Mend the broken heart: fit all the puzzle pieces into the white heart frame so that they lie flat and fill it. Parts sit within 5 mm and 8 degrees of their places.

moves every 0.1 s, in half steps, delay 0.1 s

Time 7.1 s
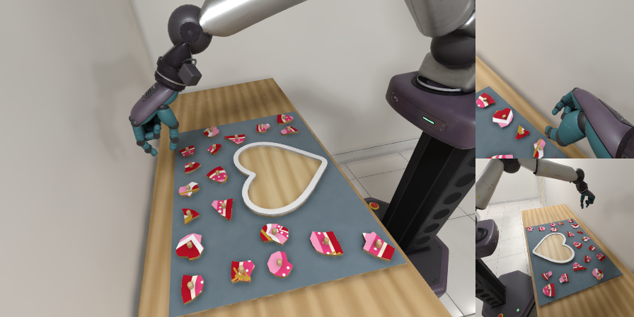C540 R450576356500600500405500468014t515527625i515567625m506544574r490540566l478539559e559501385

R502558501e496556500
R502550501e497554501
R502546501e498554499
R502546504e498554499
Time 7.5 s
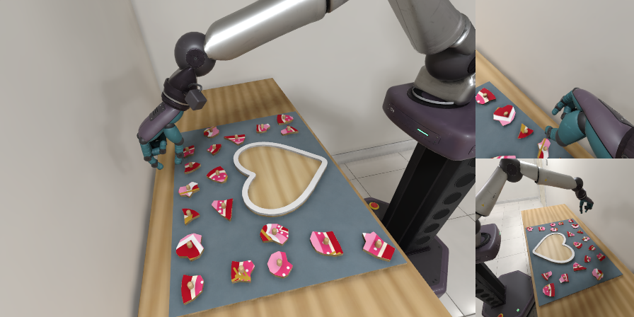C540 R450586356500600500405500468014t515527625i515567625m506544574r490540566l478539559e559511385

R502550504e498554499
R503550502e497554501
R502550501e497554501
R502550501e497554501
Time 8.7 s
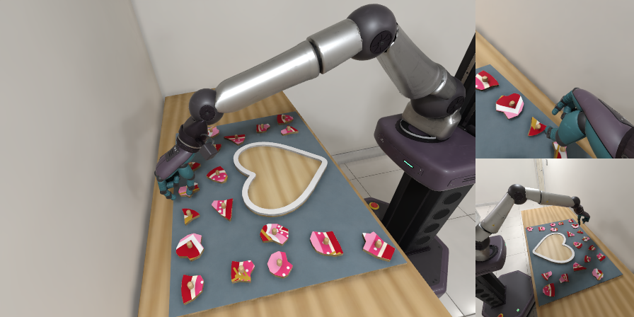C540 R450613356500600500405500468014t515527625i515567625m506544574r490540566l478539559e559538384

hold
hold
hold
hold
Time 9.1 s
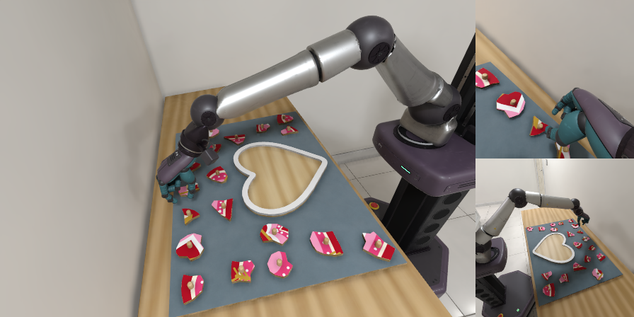C540 R450615356500600500405500468014t515527625i515567625m506544574r490540566l478539559e559541385

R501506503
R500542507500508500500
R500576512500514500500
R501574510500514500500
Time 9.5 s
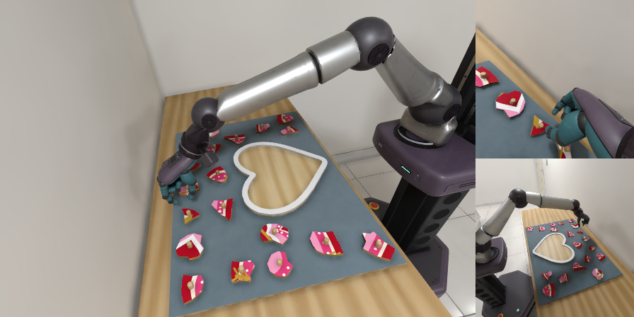C540 R450621357500600500404500471014t515527625i515567625m506544574r490540566l478539559e558543383

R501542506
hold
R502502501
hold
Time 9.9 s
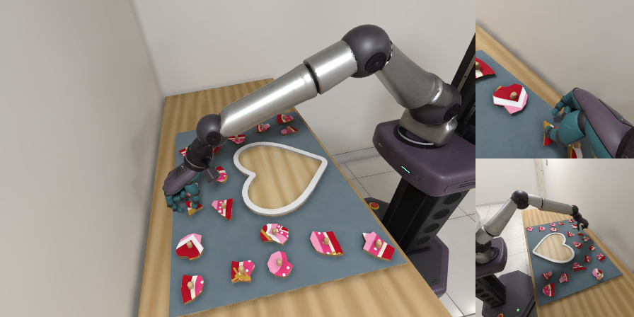C540 R450627357500600500403500475014t515527625i515567625m506544574r490540566l478539559e558545382

hold
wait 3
R504480509500496500500
R505466518500492500500
R508466531500484500500
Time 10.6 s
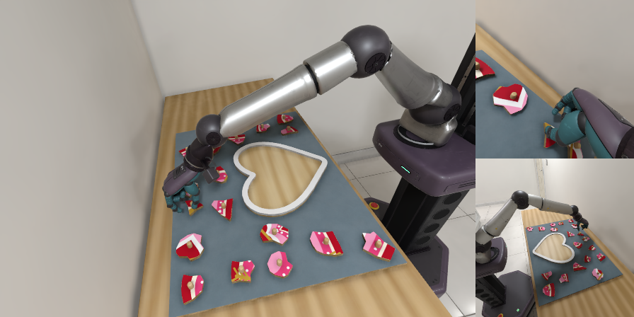C540 R450626357500600500403500474014t515527625i515567625m506544574r490540566l478539559e558545382

R510482540500480500500
R507504538500482500500
R506520528500486500500
R503526514
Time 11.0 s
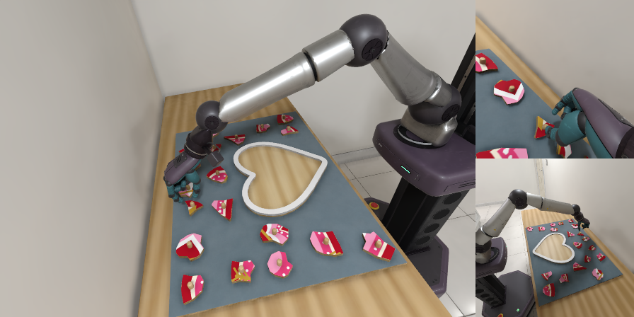C540 R451622363500600500407500464014t515527625i515567625m506544574r490540566l478539559e558541390

R503520507
R502512504
hold
R502500501
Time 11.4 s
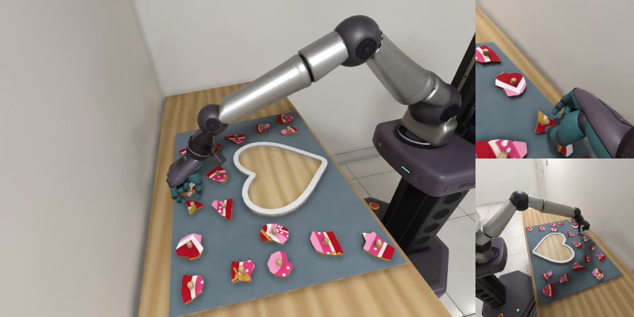C540 R451626365500600501408500461014t515527625i515567625m506544574r490540566l478539559e557542392

hold
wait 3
R503514499t500506500i500496500
R503526499
R504528498t500506500i500495500
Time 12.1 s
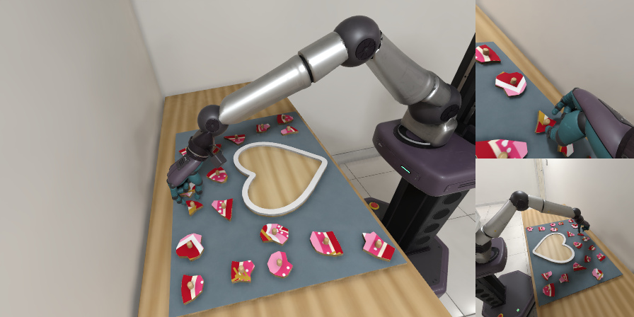C540 R451627365500600500408500461012t515528625i515567625m506543574r490540566l478539559e556543392

R503516499t500505500i501495500
Rt500505500i501495500
Rt500505500i501495500
Rt500502500i500498500
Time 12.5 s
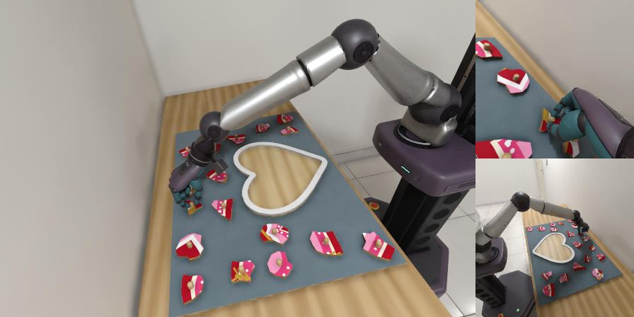C540 R451631364500600500408500461002t515535625i516561626m506544574r490540566l478539559e556544392

R501498503t500505498i500496498m500500499r500500499
R501488503t501508497i501493497m500500497r500500497l501500497
R504474505
R512450515499494502500t500508498i501492498m500500497r500500497
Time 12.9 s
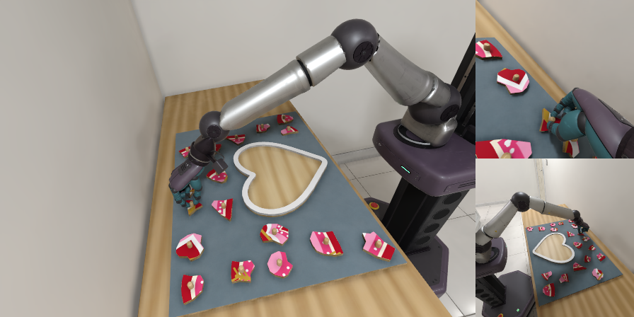C540 R451630364500600500408500461000t515536624i516559625m506544572r490540564l479539558e556544392

R526438533497484501500m500500497r500500497l501501498
R550448567498468499500m500500497l501501498
R572470596498454499500t501508498m500500497r500500497l500501498
R588488615500446500500
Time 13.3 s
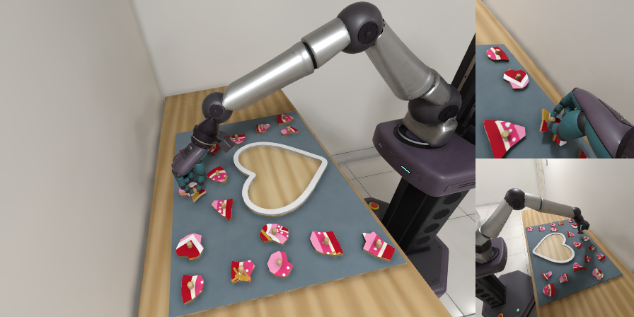C540 R456621371500600500413500451000t515536625i516559625m506544569r490540561l479540555e559538399

R592494620499442502500m500500497r500501498l500501498
R595496619499440502500
R595498619498440499500
R595500619498440499500m500501498r500501499
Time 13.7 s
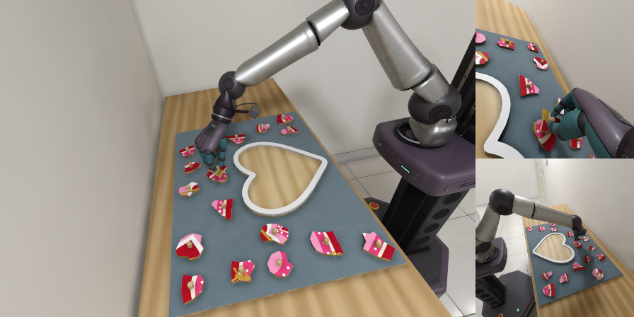C540 R472620392499600500435499424000t515536625i516559625m506544566r490541559l479541553e566531421

R593500618498442499500e533500578
R586502611498446499500
R577504599500452500500
R558516573500462500500
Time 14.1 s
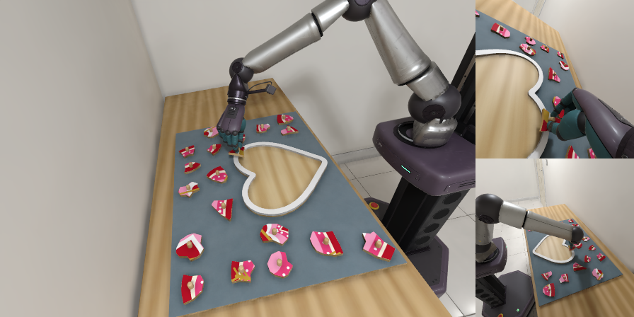C540 R487620412499600499464499407001t515536625i516559625m507545564r490541558l479541553e573531436

R540524549500474500500
R522528526
R510522511
R503514502
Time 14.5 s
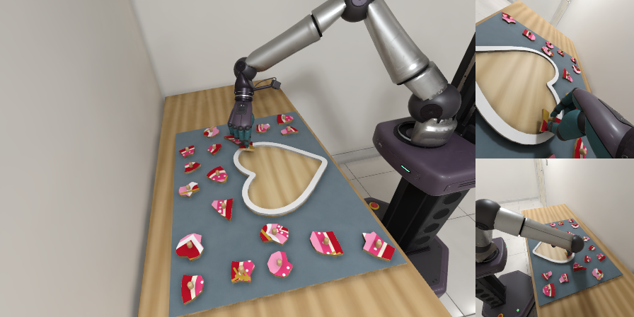C540 R494625421499600499478499402001t515536625i516559625m507545564r490541558l479541553e574533443

hold
hold
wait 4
R506500499501498498500
R507502497504498498500
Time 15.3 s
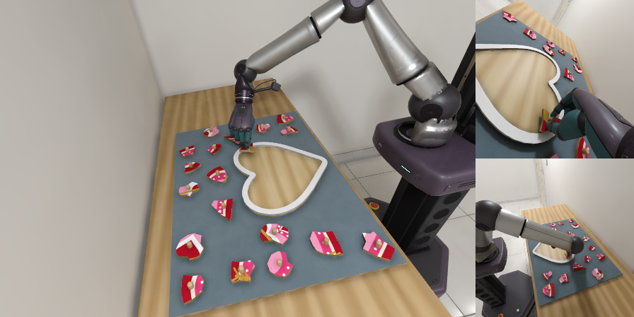C540 R494626421499600499478499402001t515536625i516559625m507545564r490541558l479541553e574533443

R507504497
R504508498
R503510499
R502512501
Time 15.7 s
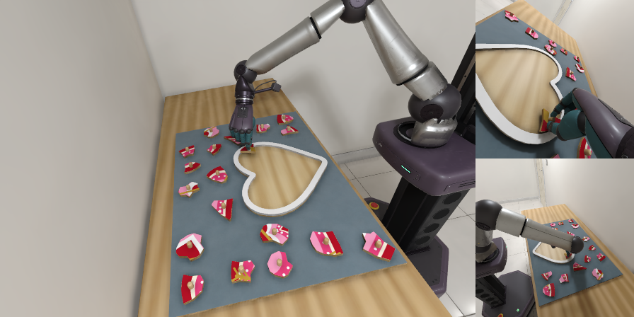C540 R494627420500600501479501402001t515536625i516559625m507545564r490541558l479541553e574533442

R501510503
R502506504
R502502504
R502502501
